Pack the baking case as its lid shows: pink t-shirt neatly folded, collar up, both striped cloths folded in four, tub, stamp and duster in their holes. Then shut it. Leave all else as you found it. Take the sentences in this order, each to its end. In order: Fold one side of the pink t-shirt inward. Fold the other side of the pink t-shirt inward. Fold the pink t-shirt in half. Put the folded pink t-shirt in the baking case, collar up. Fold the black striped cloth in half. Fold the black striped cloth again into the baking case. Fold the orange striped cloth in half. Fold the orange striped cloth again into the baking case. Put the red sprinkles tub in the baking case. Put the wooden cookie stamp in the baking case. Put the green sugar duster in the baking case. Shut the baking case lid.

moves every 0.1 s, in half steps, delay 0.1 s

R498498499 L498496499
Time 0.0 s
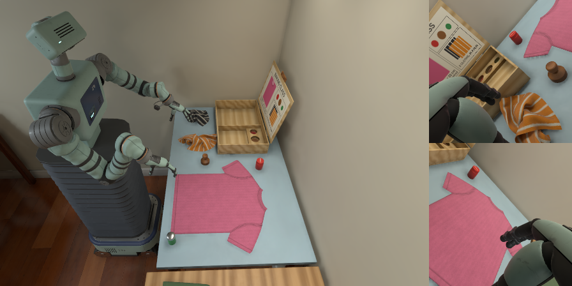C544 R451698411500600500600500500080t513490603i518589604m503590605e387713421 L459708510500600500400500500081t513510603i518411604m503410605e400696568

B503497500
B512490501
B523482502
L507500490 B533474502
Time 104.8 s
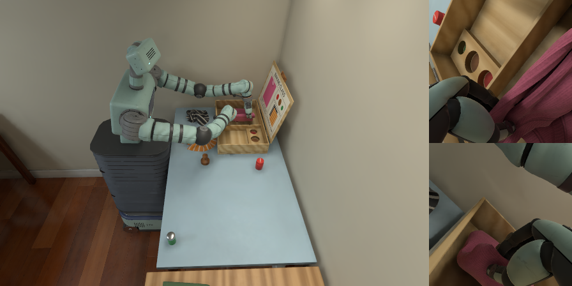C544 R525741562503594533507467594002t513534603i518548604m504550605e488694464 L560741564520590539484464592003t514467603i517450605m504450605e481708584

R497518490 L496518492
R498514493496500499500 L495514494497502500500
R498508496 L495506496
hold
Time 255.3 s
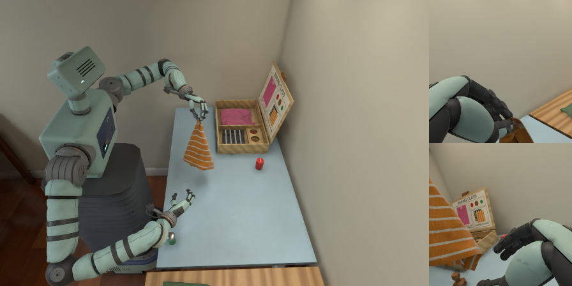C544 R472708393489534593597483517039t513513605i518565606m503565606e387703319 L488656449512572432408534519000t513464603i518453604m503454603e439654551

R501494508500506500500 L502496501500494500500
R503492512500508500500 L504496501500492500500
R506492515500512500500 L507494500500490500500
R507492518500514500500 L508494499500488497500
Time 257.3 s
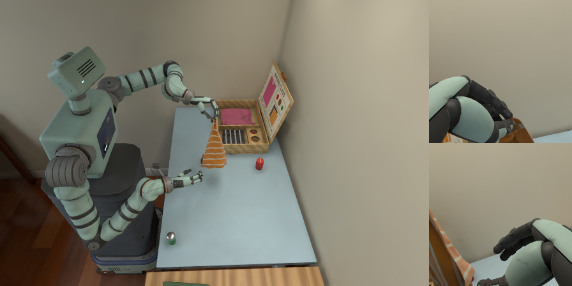C544 R484700415547534582589483457037t513514605i518564606m503564606e389732358 L502654447544572446410534473000t513464603i518453604m503454603e450649536

R501492511500510500500 L504496498500492500500
R501494508500506500500
L500496500
R499498502 L498496499500498500500
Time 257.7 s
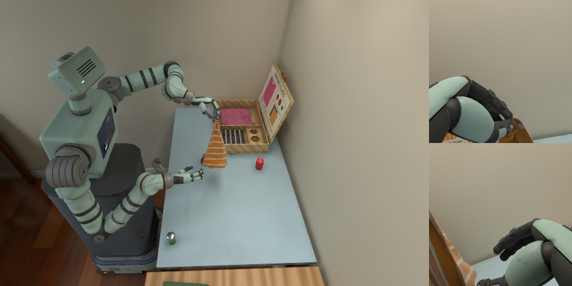C544 R485699417551534579586483451037t513514605i518564606m503564606e390734367 L504654446546572448412534468000t513464603i518453604m503454603e451648533

hold
hold
hold
hold
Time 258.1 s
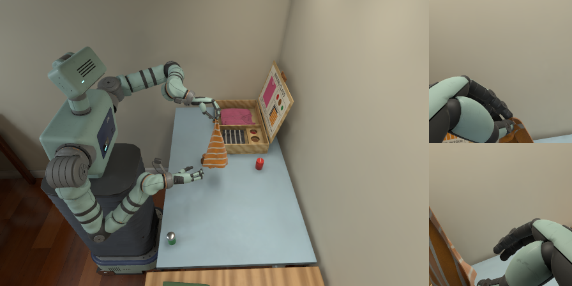C544 R485699417551534579586483451037t513514605i518564606m503564606e390734367 L504654446547572449412534468000t513464603i518453604m503454603e451648533

hold
hold
hold
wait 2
R498498503
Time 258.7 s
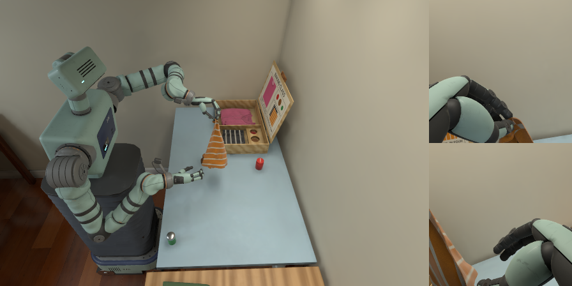C544 R485699417551534579586483451037t513514605i518564606m503564606e390734367 L504654446547572449412534468000t513464603i518453604m503454603e451648533

hold
hold
R498496499
R498496499498502499500
R502500504498504499500
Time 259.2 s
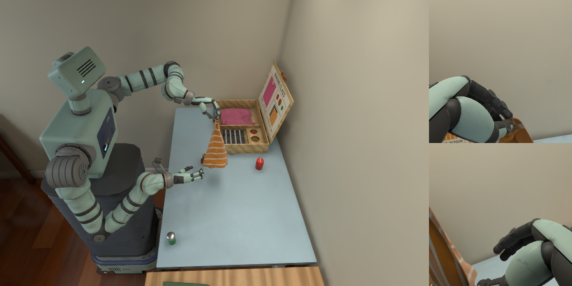C544 R485699417552534579586483451037t513514605i518564606m503564606e390735367 L504654446547572449412534468000t513464603i518453604m503454603e451648533

R507504513500506500500e506502512
R511506519501508498500e510500510
R513508520501510498500e513500513
R515510519500512500500e515500514
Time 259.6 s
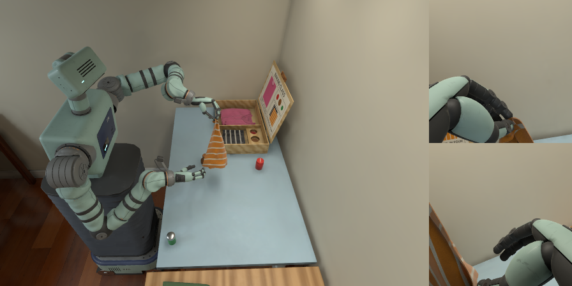C544 R487701420556533576583482447037t513514605i518564606m503564606e391735370 L504654446547572449412534468000t513464603i518453604m503454603e451648533

R515510519500512500500e517498513
R512508517500510500500e514498511
R510506513500508500500e513500513
R506502509e508500509
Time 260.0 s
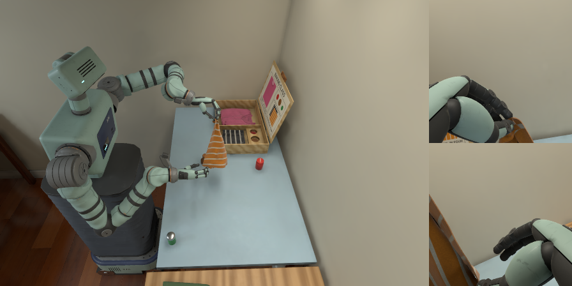C544 R491703424562533571578482440037t513514605i518564606m503564606e393735373 L504654446547572449412534468000t513464603i518453604m503454603e451648533

hold
L497496500
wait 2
R501498506e508498499
R506502512t500501500i500499500m500499500e515496497
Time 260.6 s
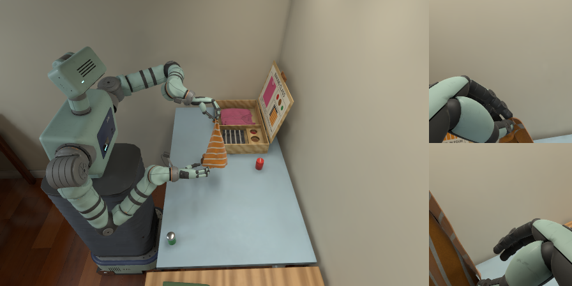C544 R492704425563533570578482439037t513514605i518564606m503564606e394735374 L504654446547572449412534468000t513464603i518453604m503454603e451648533

R508504516e518496496
R509504517t500503500i500497500m500497500e520496497
R509504517t500505499i500496499m500497499e521496499
R511504516t500502500i500497500m500497500e522494497
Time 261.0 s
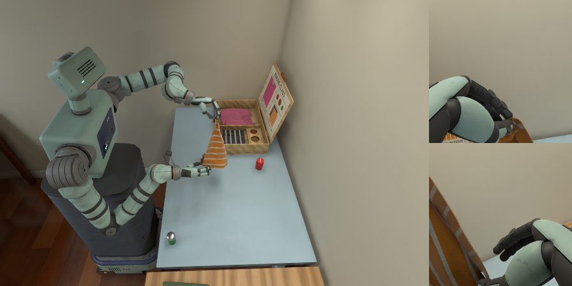C544 R494705428563533570577482439035t513515605i518563606m503563606e397734373 L504654447547572449412534468000t513464603i518453604m503454603e451648533

R510504513t500502499i500497499m500498499e521494496
R507502510t500507499i500495499m500497499e518494493
R502500504t500501500i500499500m500499500
R500498500t500505500i500497500m500498500
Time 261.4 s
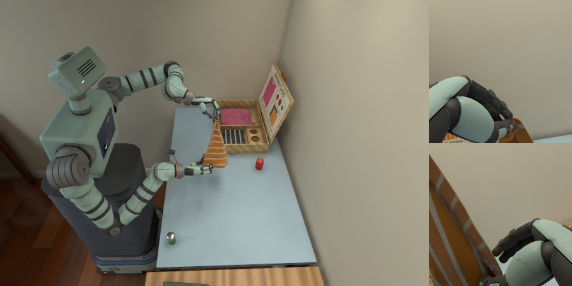C544 R496707431563533570577482439028t513519604i518559605m503560605e401733373 L504654447547572449412534468000t513464603i518453604m503454603e451648533

Rt500499501i500502501m500500501
hold
Rt500501500i500499500m500498500
Rt500505500i500495500m500494500
hold
Rt500502500i500497500m500497500
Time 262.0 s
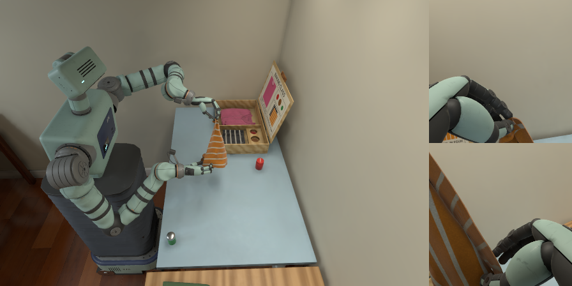C544 R497707431563533570578482439022t513522604i518557605m503557605e402733372 L504654447547572449412534468000t513464603i518453604m503454603e451648533

Rt500505499i500497499m500498499
Rt499501500i500498500m500499500
Rt500504499i500497499m500498499
Rt499500500i500499500m500498500
Rt500504500i500496500m500495500
Ri500497501
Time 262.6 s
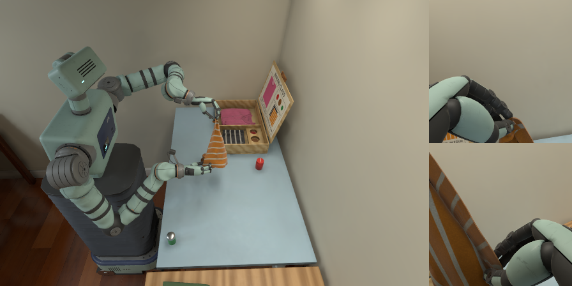C544 R497707431563533570578482439011t513528604i518551605m504552605e402733372 L504654446547572449412534468000t513464603i518453604m503454603e451648533

Ri500497500m500495500
Rt500504500i500495500m500495500
Ri500495500m500495500
Rt500504500i500495500m500495500
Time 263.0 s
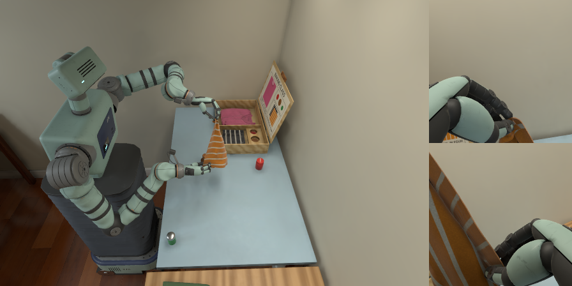C544 R497707431563533570578482439002t513532604i518547605m504546605e402733372 L504654446547572449412534468000t513464603i518453604m503454603e451648533

Rt500504500i500494499m500495500
Rt500504500i500494499m500495500
Rt500506500m500495500
Rt500504499i500496499m500498499
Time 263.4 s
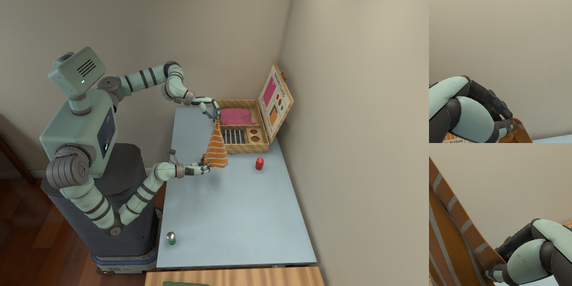C544 R497707431563533570578482439000t513532605i518544606m503542607e402733372 L504654446547572449412534468000t513464603i518453604m503454603e451648533

Rt501512496i499493497m500495497
Rt501519493i498488495m501492496
Rt502522491i498486494m501491495
Rm501491496
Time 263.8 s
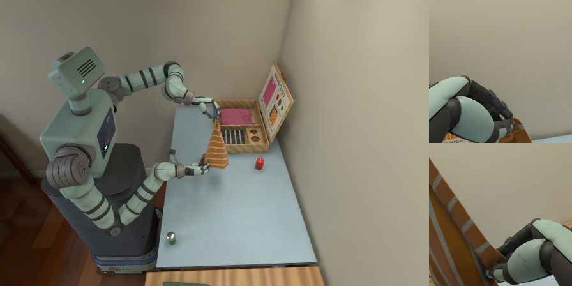C544 R497707431563533570578482439000t512533605i517543606m503541606e402733372 L504654447547572449412534468000t513464603i518453604m503454603e451648533

Lt502489496
Rt502520492
hold
hold
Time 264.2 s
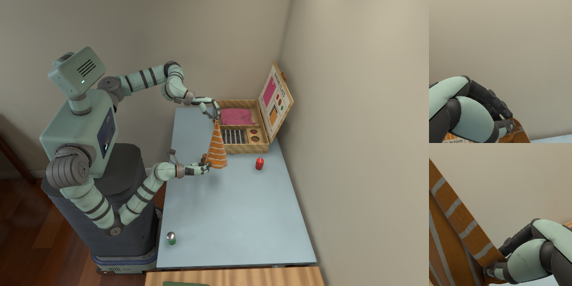C544 R497707431563533570578483439000t513534605i518542605m502538605e402733372 L504654446547572449412534468000t513464603i518452605m503454603e451648533

hold
hold
hold
Rm502495497
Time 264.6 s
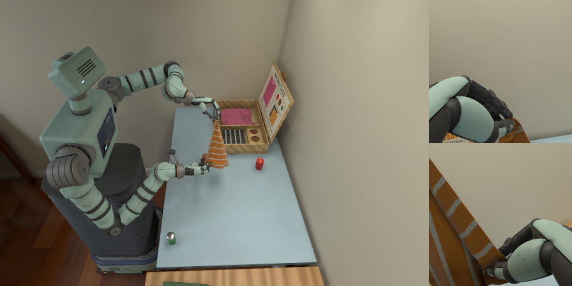C544 R497707431563533570578483439000t512535605i519542605m502538605e402733372 L504654446547572449412534468000t513464603i518452605m503454604e451648533

hold
hold
hold
hold
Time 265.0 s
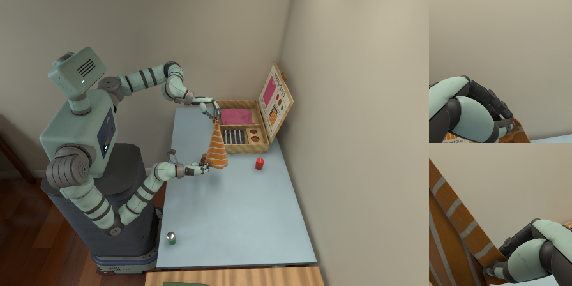C544 R497707431563533570578483439000t513535605i519542605m504539606e402733372 L504654446547572449412534468000t513464603i518452605m503454604e451648533

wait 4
R495494494494496501500 L496498499501502498500
R495488486490494500500 L494500501504506498500
R496486482488492499500 L492502501504506498500
R495486481488492499500 L489504501506506499500
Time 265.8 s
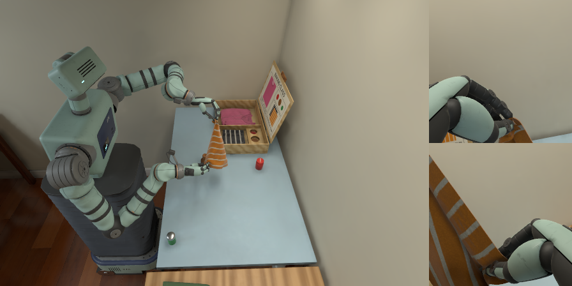C544 R496706429560537571579480443000t513535605i519542605m504539606e403732370 L503654447546573449411536471000t513464603i518452605m503454604e451648533

R493484480487492497500 L489504501506508499500
R493482477484490498500 L490506500506508499500
R493482472484488498500 L490508503507508498500
R493482472484488498500 L489510501507510498500
